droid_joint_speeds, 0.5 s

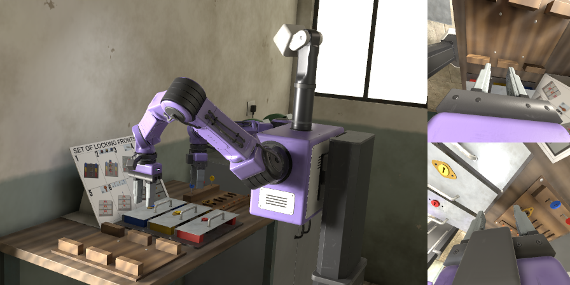R joints 87 48 92 97 -53 -109 37, 518 -199 109, -5 6 -100, 72 -69 -8, 64. L joints 149 41 27 116 -36 -73 -30, 450 240 158, 0 0 -100, 100 -5 0, 36. Torso joints 741. Base. Camera -502 1572 667, 47 -86 -19, -87 -48 6

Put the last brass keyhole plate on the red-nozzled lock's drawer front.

[-0.32, 0.12, 0.15, -0.28, -0.17, -0.03, -1.37, 0.31, 0.00, 0.00, 0.00, 0.00, -0.01, 0.00, 0.00, 0.62, 0.002, 0.000, 0.000, 0.000]
